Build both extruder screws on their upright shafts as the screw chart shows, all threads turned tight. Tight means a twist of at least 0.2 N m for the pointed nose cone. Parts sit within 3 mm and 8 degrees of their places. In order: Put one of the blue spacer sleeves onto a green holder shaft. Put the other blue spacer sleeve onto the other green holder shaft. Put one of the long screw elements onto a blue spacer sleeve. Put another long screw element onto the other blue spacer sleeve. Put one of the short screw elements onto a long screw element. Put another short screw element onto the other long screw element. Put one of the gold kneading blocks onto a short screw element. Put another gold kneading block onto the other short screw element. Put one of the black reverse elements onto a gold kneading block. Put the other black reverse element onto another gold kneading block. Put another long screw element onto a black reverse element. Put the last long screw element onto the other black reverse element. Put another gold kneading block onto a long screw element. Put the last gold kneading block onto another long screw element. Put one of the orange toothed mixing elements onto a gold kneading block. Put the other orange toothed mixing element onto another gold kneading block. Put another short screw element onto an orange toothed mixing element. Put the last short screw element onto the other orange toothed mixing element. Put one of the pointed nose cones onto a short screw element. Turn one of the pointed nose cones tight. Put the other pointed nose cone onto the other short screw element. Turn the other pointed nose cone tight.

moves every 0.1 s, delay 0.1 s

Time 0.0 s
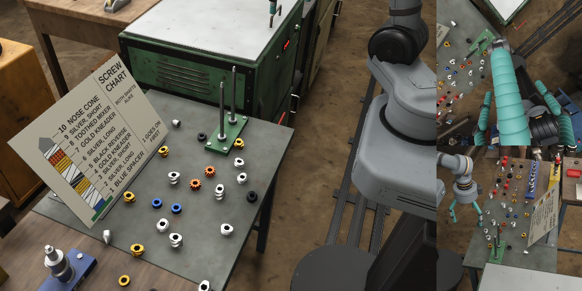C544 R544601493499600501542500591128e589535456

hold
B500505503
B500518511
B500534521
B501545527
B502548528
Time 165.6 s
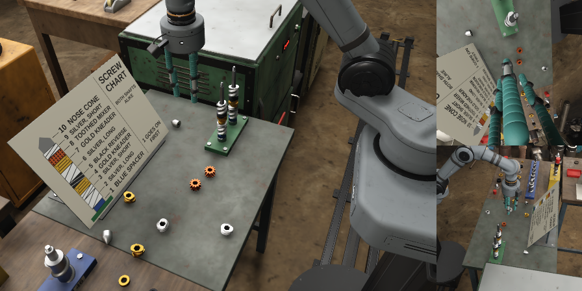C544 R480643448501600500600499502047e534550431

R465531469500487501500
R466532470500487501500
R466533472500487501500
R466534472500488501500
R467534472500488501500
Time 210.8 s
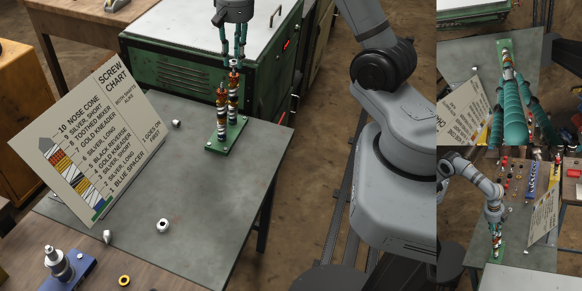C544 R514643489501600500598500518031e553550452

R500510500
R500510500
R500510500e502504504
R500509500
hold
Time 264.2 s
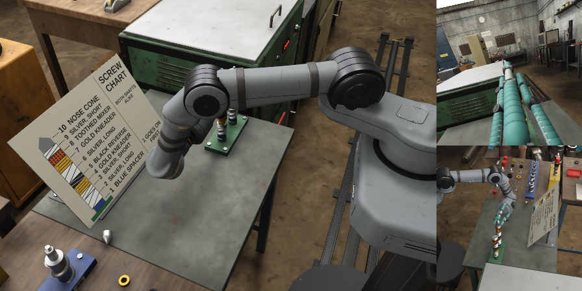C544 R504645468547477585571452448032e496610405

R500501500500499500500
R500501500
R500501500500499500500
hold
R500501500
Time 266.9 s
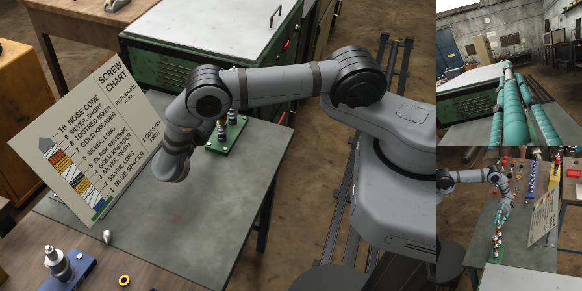C544 R504644467542475587573453451031e497609403

R499501500
R499501500500499500500
R499502500
hold
hold
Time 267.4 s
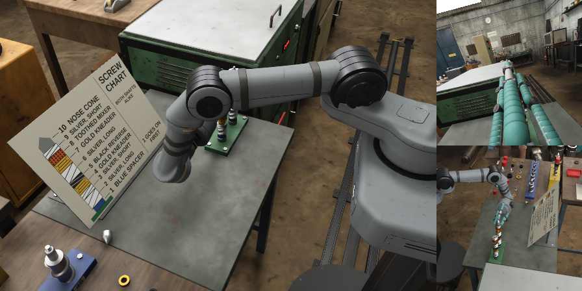C544 R504645467542475587573453451031e497610403

R499501500
hold
R499501500
R499502500
hold
R499501500
R499501499
R498501499
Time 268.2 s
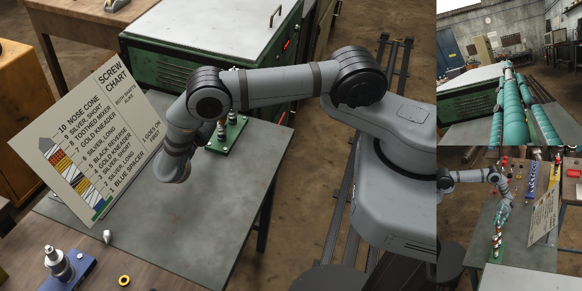C544 R504645468542475587574453451031e497610403

R497501499
R496501499
R495501498
R494501499
R493502499
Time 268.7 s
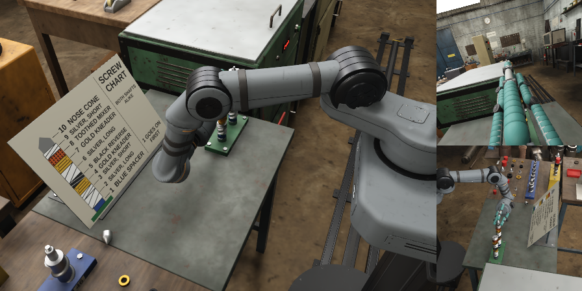C544 R504645467543475587573453451031e496611403

hold
R494501499500499500500
R496501499500500501500
R497502499500501501500
R499502499
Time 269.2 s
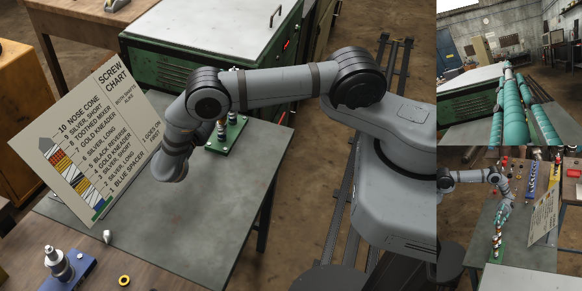C544 R504645467544475586573453449031e496611404

R500501499500501500500
R501501499
R501502500499501500500
hold
R502501500
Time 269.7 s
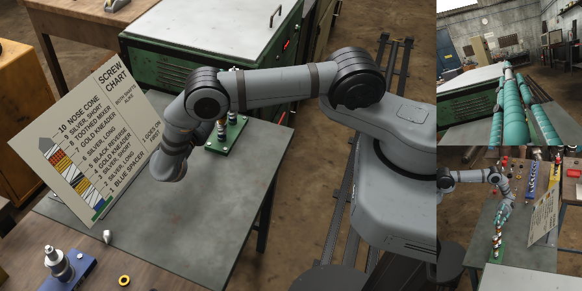C544 R504645467545475586572453449031e496611404

R501501500
R500501501500500500500
hold
R499501501
R499501502
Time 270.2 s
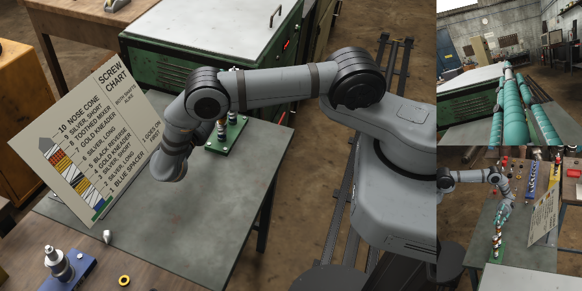C544 R504645468545475586572453449031e496611404

R498501503
hold
R498502504
R497502505
R497501506
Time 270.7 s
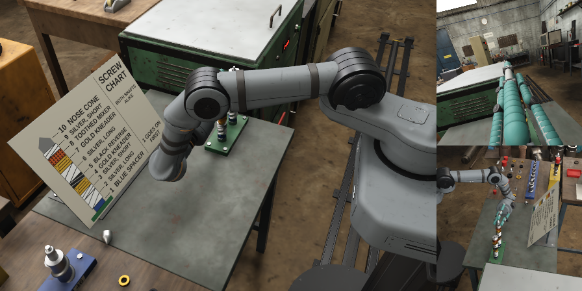C544 R504645468545475585572453448031e496611404

R497502506500500500500
R498502504
R499502503500501500500
R500501501499502500500
R501502500499502500500
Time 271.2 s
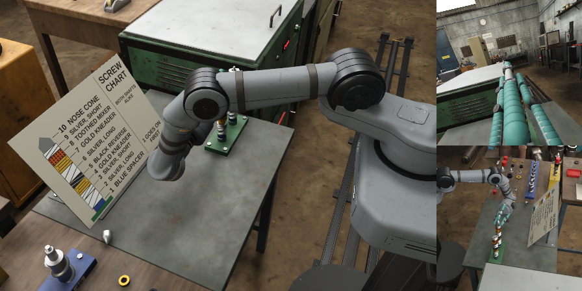C544 R504645468548475584570453446031e495612405

R502501499
R502501499500501500500
hold
R501501499
hold
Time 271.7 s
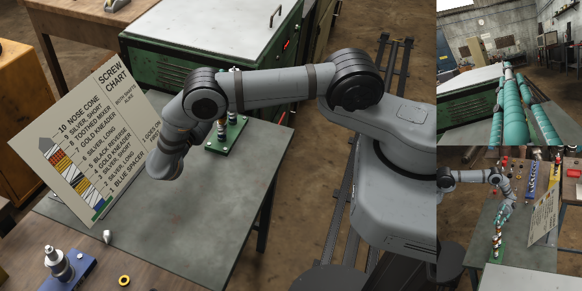C544 R504645467548475584570453446031e495612405

R501501500
R501501500500500500500
R502501501
hold
R503502502
R503501503
R504501503
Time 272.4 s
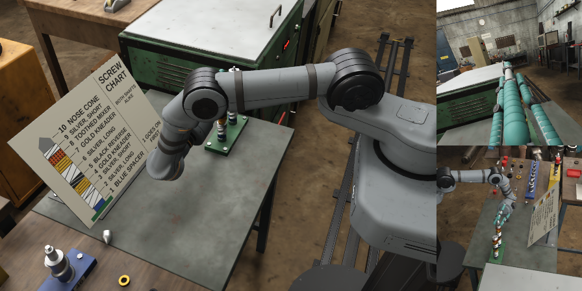C544 R504645468548475584570453446031e495612405

R506501504
R507501505
hold
R507501504499501500500
R506501503499500500500
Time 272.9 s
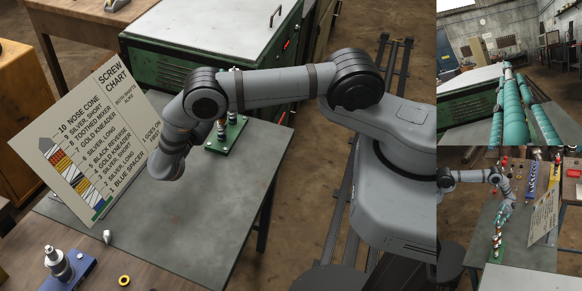C544 R504645468547475585571453447031e496611405

R504501502500500500500
R503501502500500500500
R502501501500499500500
R501501501500498500500
R500501501
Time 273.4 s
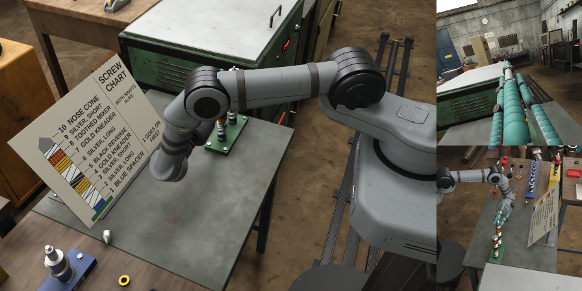C544 R504645468544475586572453449031e496611404

R499501500500499500500
hold
R499501500499499500500
hold
R501501500
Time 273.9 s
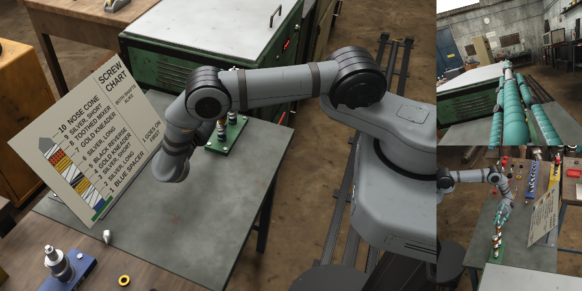C544 R504645468543475587573453451031e496610403

hold
R501501499500500500500
hold
hold
R501500499
R501499499
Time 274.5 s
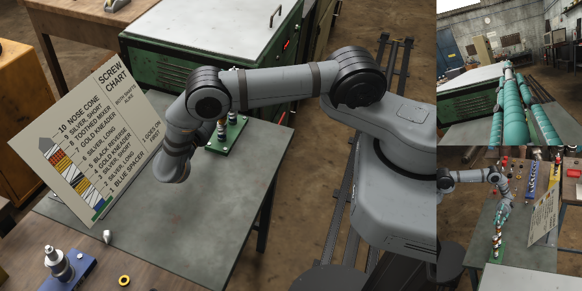C544 R504645467542475587573453451031e496610403

hold
hold
R501499499
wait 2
R501499499
hold
R501499499
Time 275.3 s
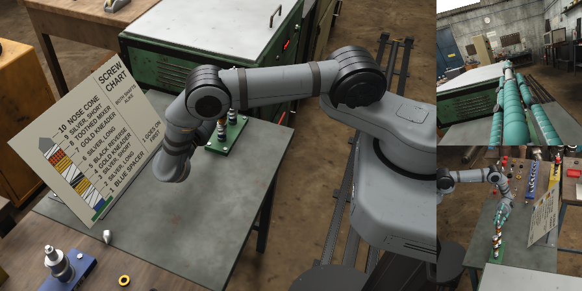C544 R504645467542475587574453451031e497609403

hold
hold
R500501499
R500502499
R501502499
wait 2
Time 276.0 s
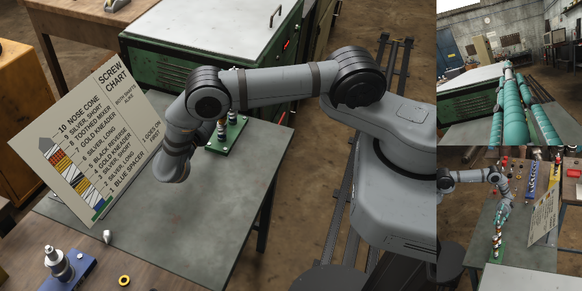C544 R504645467542475587574453451031e496610403

R500500500500500500500
hold
hold
hold
R500500500500500500521
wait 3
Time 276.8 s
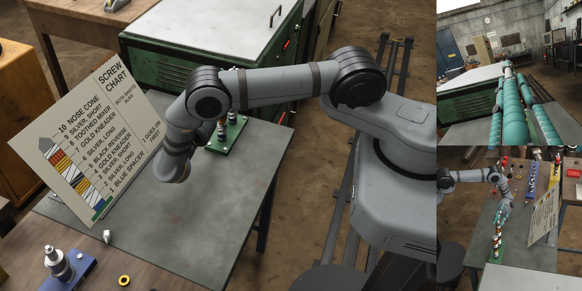C544 R504645467542475587574453451044e496610403

hold
hold
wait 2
R500500499493501503500
R500500498486501507500
R501500498483500509500
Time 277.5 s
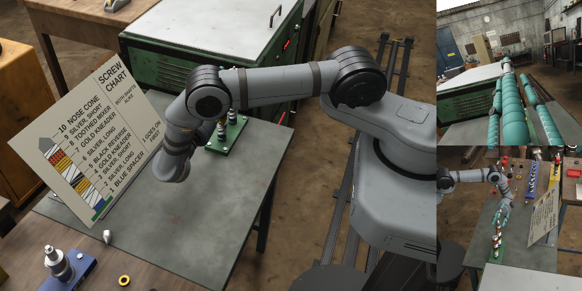C544 R503645467543482588575452454053e498603403

R501500499483500509500
R499499500483500508500
R499499500483501508500
R500499499483501508500
R500498499483501508500
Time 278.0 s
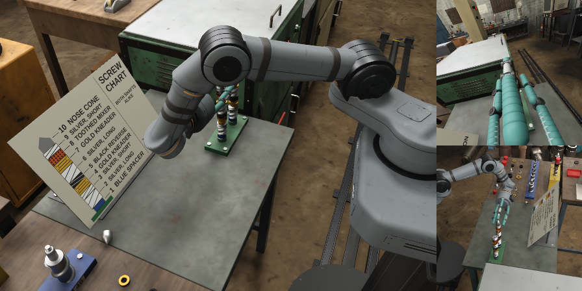C544 R503645467543518589582452469053e508583405

R500498500483500508500
R500499501483500509500
R501499501483501508500
R501499501483501508500
R500499501483500508500
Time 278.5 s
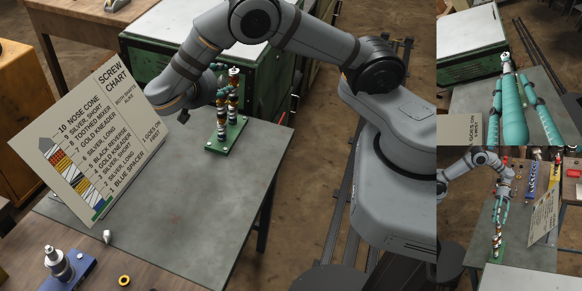C544 R504644467538550578589458484053e520566413

R500499502483500508497
R501500502483501508500
R501500502483501508495
R500501502483500508500
R501501502483500509500
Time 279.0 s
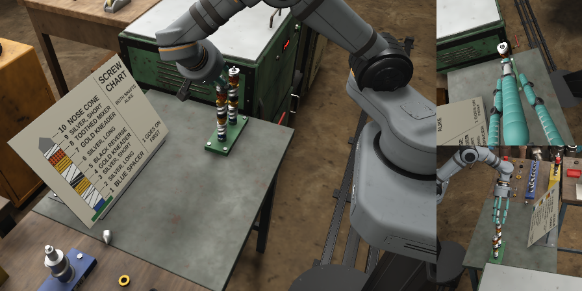C544 R504644467530575560594467494047e531557421

R501501502483500509500
R501502502483500508497
R501503502483501508500e522496521
R501503502483501508500
R501503501482500508500
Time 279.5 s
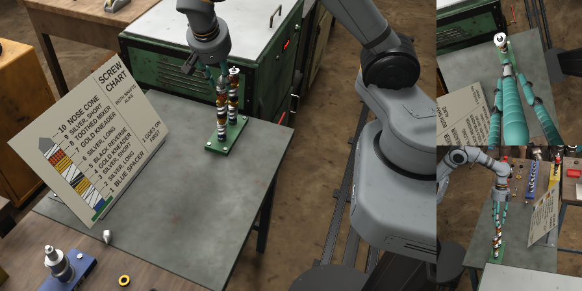C544 R504645468517593534598482502044e544552431

R500503501482500509496
R500503500483500509500
R500503500484500508500
R500502500490500505500
hold
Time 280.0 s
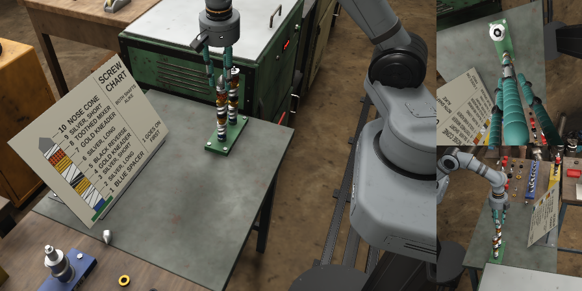C544 R504646469502600503600498506040e552551442

hold
hold
hold
hold
R500500500500500500480
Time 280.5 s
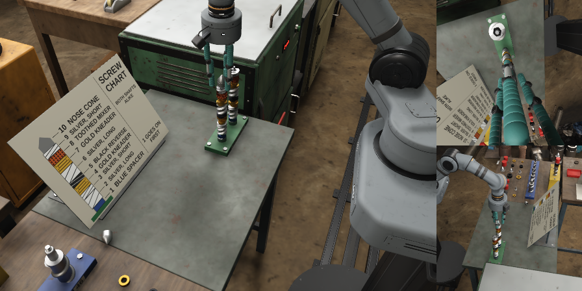C544 R504646469500600500600500506040e553552443

hold
hold
hold
hold
hold
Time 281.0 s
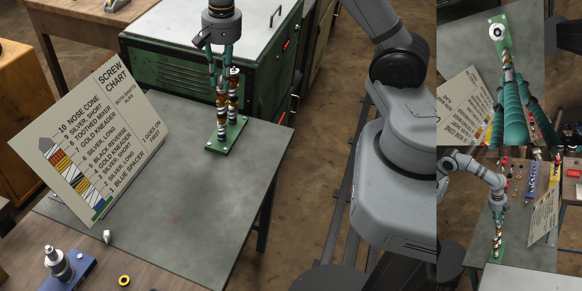C544 R504646469500600500600500506026e553552443

R500500500500511500493
R500500500500531500504
R500500500500544500500
R500500500500548500500
R500500499500549499500e500502500
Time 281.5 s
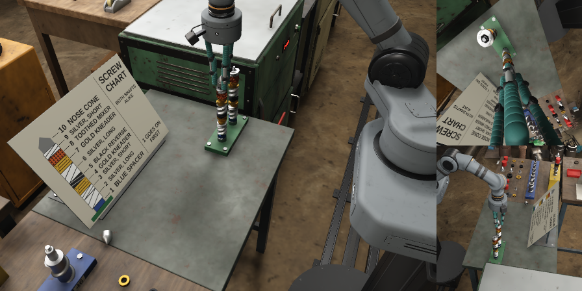C544 R504646469500600500591500459026e553551443

R500500499500549499500
R500500499500548500500
R500500499500549500500
R500500499500549500500
R500500499500549500500
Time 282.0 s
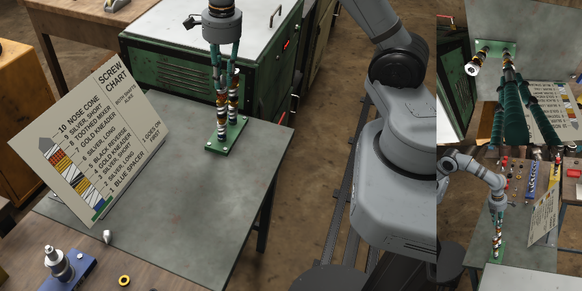C544 R504646469500600500523500403026e553551443

R500500499500549499500e501502500
R500500499500549499500
R500500499500537500500
R500500499500518500500
hold
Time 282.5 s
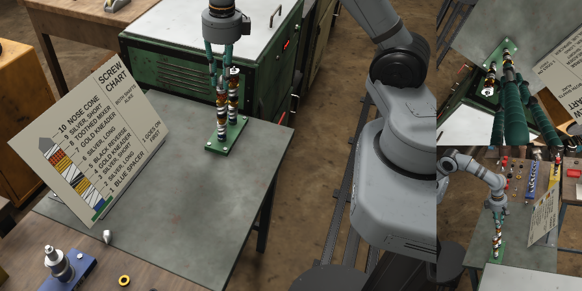C544 R504646469499600500449500414026e553552443

hold
R500500499500500500511
hold
hold
hold
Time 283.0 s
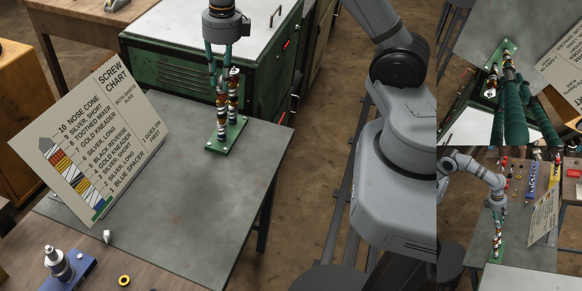C544 R504646468499600500445499416035e553552443

R500500501500496500500
R500500501500477500500
R500500500500457500500
R500500500500448500500
R500500500500446500500
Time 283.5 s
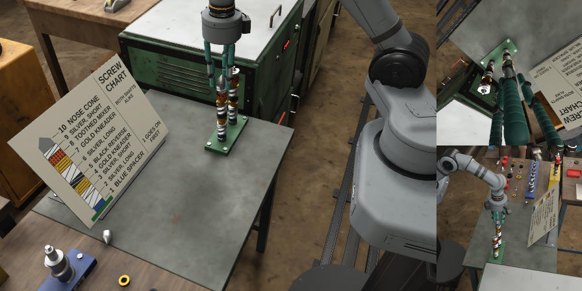C544 R504647469500600500485500401037e553551443

R500499501500446500500
R500499501500446500500e503503500
R500500500499446500500
R501500500499446500500
R500500500499445501500
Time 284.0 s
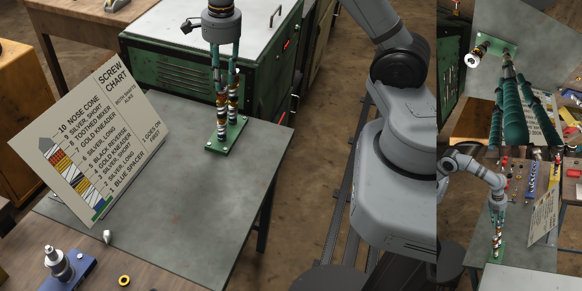C544 R504646469500600500569500428037e553552443

R500500500500446501500
R500500500500446500500
R500500500500446500500
R500500500499446500500
R500500500499446500500
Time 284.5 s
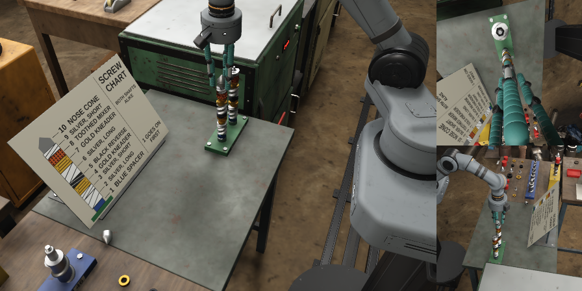C544 R504646469500600500595500531037e552551443

R500500500500446500500e501503500
R500500500500446500500
R501500500500446500500
R500500500499446500500
R500500500499446500500
